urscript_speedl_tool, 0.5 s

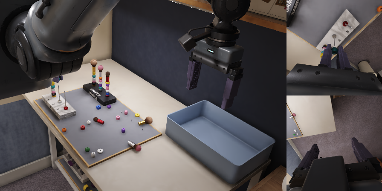R 176 306 573, 0 100 0, 63 0 -78, 94. L -362 622 1208, -1 100 0, -37 0 -93, 19. Base. Camera 792, 4 49 87, 100 -7 0

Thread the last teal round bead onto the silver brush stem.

speedl(in_tool([0.000, 0.000, 0.000, 0.00, 0.00, 0.00]), a=5) # right
rq_move(0) # right
speedl(in_tool([0.002, 0.000, 0.062, 0.00, 0.00, 0.00]), a=5) # left
rq_move(214) # left
set_base([0.000, 0.000, 0.000])
